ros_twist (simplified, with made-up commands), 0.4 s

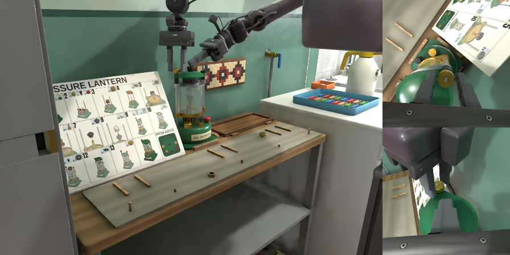R 585 26 291, 25 84 -48, 96 -28 0, 0. L 589 93 277, -7 10 -99, 84 54 0, 32. Base. Camera -243 740 433, 72 -61 -33, -65 -76 0

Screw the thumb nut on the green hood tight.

right_twist: {linear: {x: 0.000, y: 0.000, z: 0.000}, angular: {x: 0.00, y: 0.00, z: 0.00}}
right_gripper: {position: 0.000}
left_twist: {linear: {x: 0.000, y: -0.001, z: -0.001}, angular: {x: 0.01, y: 0.00, z: 2.07}}
left_gripper: {position: 0.032}
cmd_vel: {linear: {x: 0.000, y: 0.000}, angular: {z: 0.000}}
